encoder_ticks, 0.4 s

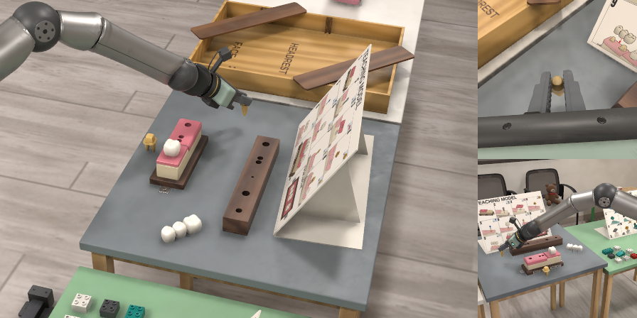R joints 52 62 -16 68 112 8 79, 451 -728 876, 40 -70 -59, -87 -50 -1, 14. Torso joints 500. Base. Camera -1187 -549 1979, 78 -8 -62, -8 -100 3
2643,2752,1871,2817,3326,2143,2948,14,500,0,0,2048

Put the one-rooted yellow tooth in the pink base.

2395,2707,1596,3017,3643,2124,2934,0,500,0,0,2048
